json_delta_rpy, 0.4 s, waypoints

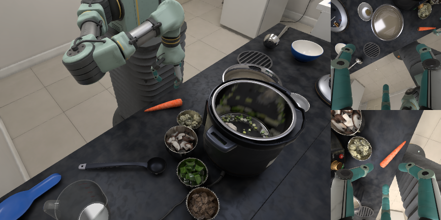R 400 -152 178, 1 0 -100, -97 24 -1, 66, tips 0 -41 147, 35 21 146, -36 20 146. L 494 200 470, 0 0 -100, 0 -100 0, 142, tips 0 82 147, 71 -41 147, -71 -41 147. Camera 858 -571 708, -50 43 -75, 66 75 -2

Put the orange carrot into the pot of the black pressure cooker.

{"right": {"position": {"x": -28.9, "y": -2.4, "z": -68.6}, "rotation": {"roll": 0.0, "pitch": 0.3, "yaw": -8.6}, "grip": 0.47, "thumb": {"thumb_x": 0.0, "thumb_y": -0.1, "thumb_z": 0.0}, "index": {"index_x": 0.2, "index_y": 0.1, "index_z": 0.0}, "middle": {"middle_x": 0.0, "middle_y": -0.1, "middle_z": 0.0}}, "left": {"position": {"x": 0.1, "y": 0.0, "z": -0.1}, "rotation": {"roll": 0.0, "pitch": -0.1, "yaw": 0.0}}}
